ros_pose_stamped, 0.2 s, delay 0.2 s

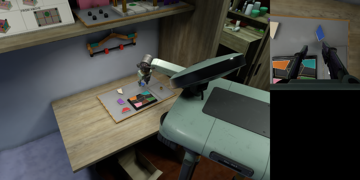R 621 -377 83, 26 -25 -93, -42 -90 13, 46. Base. Camera 41 593 943, 43 -64 -63, -84 -54 -2
pose: {position: {x: 0.6212, y: -0.3771, z: 0.0828}, orientation: {x: 0.962, y: -0.201, z: 0.155, w: 0.098}}
gripper: {position: 0.0457}
base: {forward: 0.0000, left: 0.0000, turn_left: 0.000}

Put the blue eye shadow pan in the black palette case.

pose: {position: {x: 0.6425, y: -0.4059, z: 0.0818}, orientation: {x: 0.972, y: -0.011, z: 0.170, w: 0.163}}
base: {forward: -0.0002, left: -0.0001, turn_left: 0.000}
